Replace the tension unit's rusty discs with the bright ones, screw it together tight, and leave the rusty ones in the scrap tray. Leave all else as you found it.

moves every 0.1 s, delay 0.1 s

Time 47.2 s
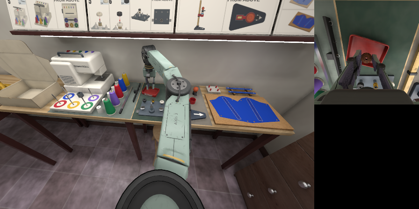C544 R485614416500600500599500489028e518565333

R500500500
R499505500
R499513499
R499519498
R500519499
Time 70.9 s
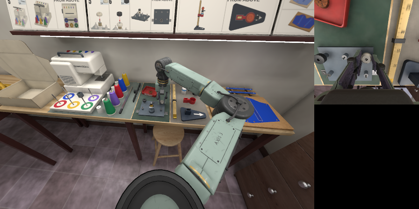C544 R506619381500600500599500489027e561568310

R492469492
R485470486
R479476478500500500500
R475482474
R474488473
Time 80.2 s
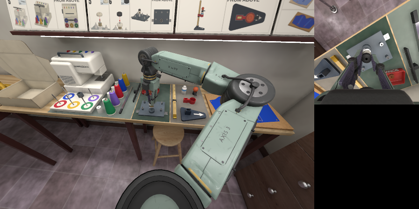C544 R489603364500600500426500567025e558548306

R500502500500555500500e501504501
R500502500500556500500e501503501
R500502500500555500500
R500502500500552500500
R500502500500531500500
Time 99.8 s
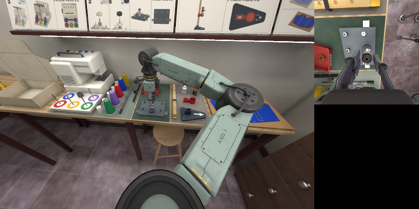C544 R489603364500600500486500401035e559557309

R500500500
hold
hold
hold
hold
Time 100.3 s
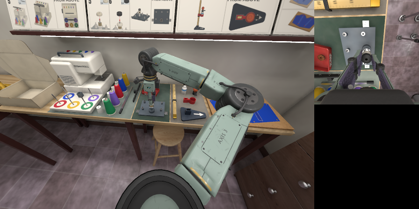C544 R489603364500600500486500401025e559557309

hold
R500500500500511500500
R499500500500531500500
R499500500500544500500
R499500500500549500500
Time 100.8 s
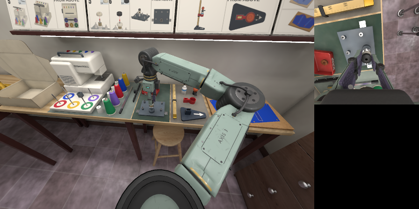C544 R489603364500600500466500406025e559555308

R500500500500550500500
R500500500500550500500
R500500500500549500500e498491497
R500500500500548500500e500501501
R500500500500550500500
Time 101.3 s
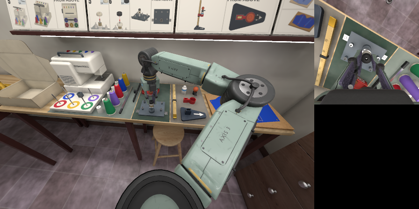C544 R489603364500600500404500471025e558548306

R500500500500549500500e500501501
R500500500500550500500e500503501
R500500500500549500500
R500499500500549500500e501502500
R500499500500550500500
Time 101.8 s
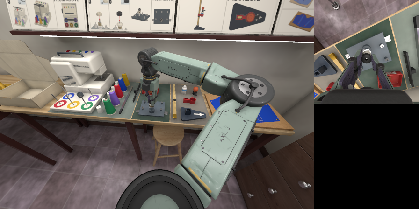C544 R489603364500600500419500559025e558548306

R500499500500550501500e500496498
R500499500500550501500e501502500
R500498500500550500500e500500500
R500498500500550500500
R500498500500539500500
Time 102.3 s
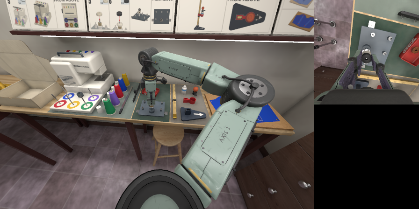C544 R489603364500600500499500600025e558548306

R499498500500521500500
hold
hold
R500498500500500500535
hold
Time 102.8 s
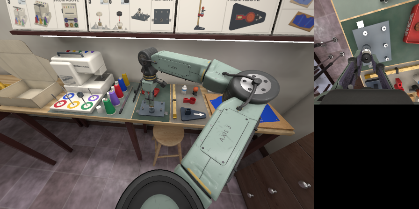C544 R489603364500600500534500594025e557545305

hold
hold
hold
hold
hold
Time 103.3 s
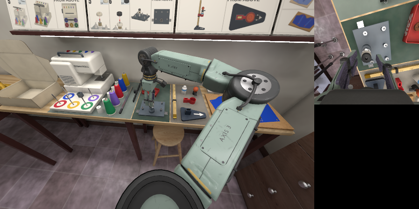C544 R489603364500600500534500594056e557545305

hold
R500499500500499500500
R500491500500492500500
R499481499500485500500
R499475494500482500500
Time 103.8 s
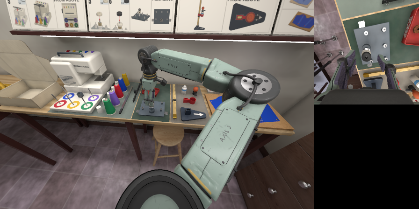C544 R489600364500600500526500596060e557544305

R499473487500481500500
R498475479500480500500
R497479474500481500500e506498492
R497486475499481500500
R498491480499482500500
